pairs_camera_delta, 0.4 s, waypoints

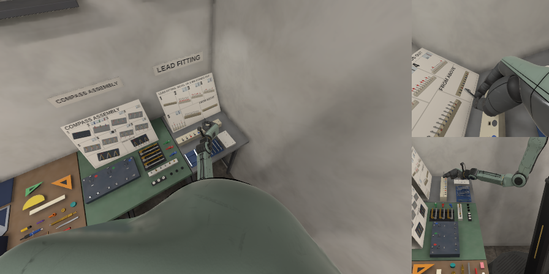R -2 -94 1006, -43 -46 77, 90 -31 32, 0, tips 19 46 148, 22 65 151, 8 54 76, -14 52 68. Base. Head 14 56. Camera 1689, 0 -56 -83

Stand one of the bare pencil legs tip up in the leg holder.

position x=+8 y=-4 z=+3 rotation rx=-0.1 ry=+0.0 rz=+0.0 grip=+1 thumb thumb_x=+1 thumb_y=+5 thumb_z=-2 index index_x=+0 index_y=-6 index_z=-1 middle middle_x=+0 middle_y=-1 middle_z=+4 ring ring_x=+0 ring_y=-1 ring_z=+3 | base forward=+0 left=+0 turn_left=+0.0
